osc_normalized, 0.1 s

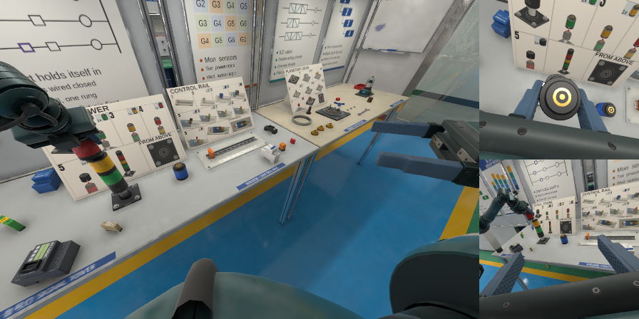R 285 -294 343, 65 74 -15, 75 -66 -4, 110. L 531 315 254, 57 24 -78, 40 -92 1, 49. Base. Camera 113 -16 489, 75 -15 -64, -19 -98 0

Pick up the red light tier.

[0.000, 0.000, 0.000, 0.000, 0.000, 0.000, -1.00, 0.037, 0.016, -0.028, 0.011, 0.009, 0.004, 0.29, 0.000, 0.000, 0.000]
